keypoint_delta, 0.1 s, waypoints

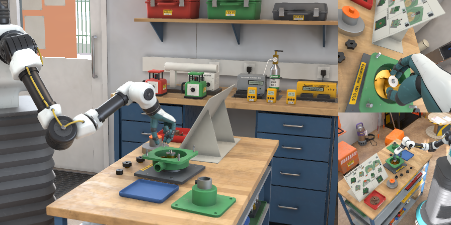R -24 487 1814, 0 100 -1, 72 0 69, 30, tips 15 27 123, 23 72 125, 6 72 124, -10 40 65, -21 39 59. Base. Camera 615, 0 20 98, 100 -1 0

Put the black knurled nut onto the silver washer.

R462499498499500494498500508t500494501i501501500m500500501r500500500l500500499 B500500500
